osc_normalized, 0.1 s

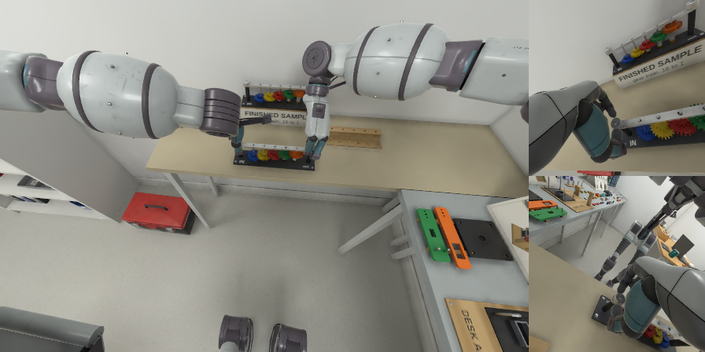R 649 -79 75, 0 2 -100, -100 -2 0, 15, tips 24 33 133, 26 83 136, 9 54 93. L 634 168 78, 1 -3 -100, -93 -37 0, 15, tips 24 -33 133, 26 -83 135, 9 -54 93. Base. Camera 206 10 576, 53 8 -84, 15 -99 0

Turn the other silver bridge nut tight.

[-0.001, -0.002, 0.003, 0.004, -0.002, 0.261, 0.75, 0.000, 0.000, 0.000, 0.000, 0.000, 0.000, 0.000, 0.000, 0.000, -0.004, -0.004, 0.000, 0.002, -0.005, 0.264, 0.74, 0.000, 0.000, 0.000, 0.000, 0.000, 0.000, 0.000, 0.000, 0.000, 0.000, 0.000, 0.000]
